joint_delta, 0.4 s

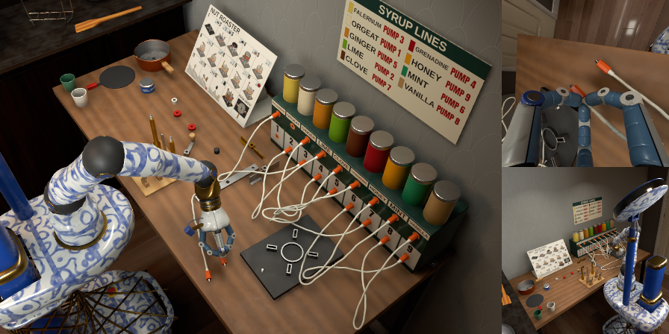R joints 71 34 49 120 104 -63 134, 351 -337 64, -18 -54 -82, 26 78 -57, 7, tips 0 -14 130, 9 3 133, -10 4 133. Torso joints 513. Base. Camera -15 -992 1324, 38 53 -76, 81 -59 0

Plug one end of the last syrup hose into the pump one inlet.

R552401614494580509330493t500506498i488495492m513494492
